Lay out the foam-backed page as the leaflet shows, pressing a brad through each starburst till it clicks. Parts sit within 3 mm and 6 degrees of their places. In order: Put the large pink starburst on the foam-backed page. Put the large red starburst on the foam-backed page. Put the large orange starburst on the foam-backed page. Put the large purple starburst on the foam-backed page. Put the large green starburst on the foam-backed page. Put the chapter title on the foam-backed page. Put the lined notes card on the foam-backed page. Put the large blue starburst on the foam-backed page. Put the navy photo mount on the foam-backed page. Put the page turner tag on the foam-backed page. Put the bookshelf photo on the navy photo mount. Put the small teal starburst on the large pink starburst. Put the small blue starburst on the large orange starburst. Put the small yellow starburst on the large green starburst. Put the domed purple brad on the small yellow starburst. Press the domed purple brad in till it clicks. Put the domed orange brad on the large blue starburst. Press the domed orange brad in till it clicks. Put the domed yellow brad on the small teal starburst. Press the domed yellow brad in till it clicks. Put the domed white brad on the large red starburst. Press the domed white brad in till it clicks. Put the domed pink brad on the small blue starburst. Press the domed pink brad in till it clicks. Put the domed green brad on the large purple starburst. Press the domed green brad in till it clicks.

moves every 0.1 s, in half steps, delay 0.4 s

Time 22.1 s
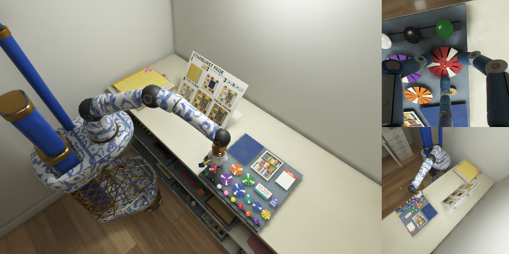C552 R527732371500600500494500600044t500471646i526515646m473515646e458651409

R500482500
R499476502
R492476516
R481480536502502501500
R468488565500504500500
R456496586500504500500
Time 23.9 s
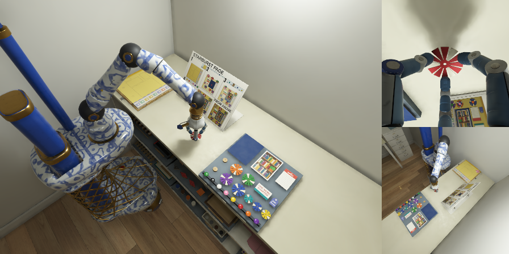C552 R502727419500600500504500600044t500471646i526515647m473515646e435623441

R450500597500504500500
R449500599499504502500
R452500597501506503500
R452500597502506501500
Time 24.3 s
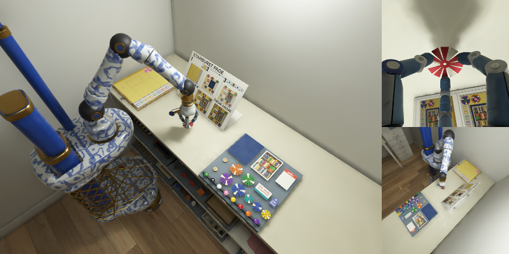C552 R492726440500600500508500600044t500471646i526515647m473515646e425618450

R450498597500504500500
R450498597500504500500
R452500597502506501500e462506535
R452500597502506501500e463510538
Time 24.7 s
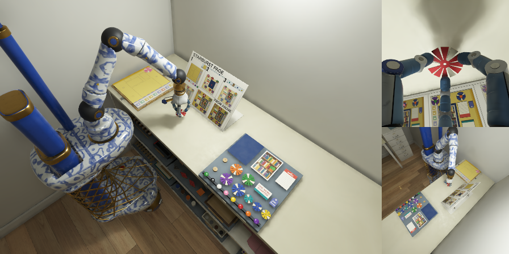C552 R481727461500600500512500599044t500471646i526515647m473515646e416616457

R452500597502504501500
R450502597502504501500
R452500597500506500500
R451500599500506500500
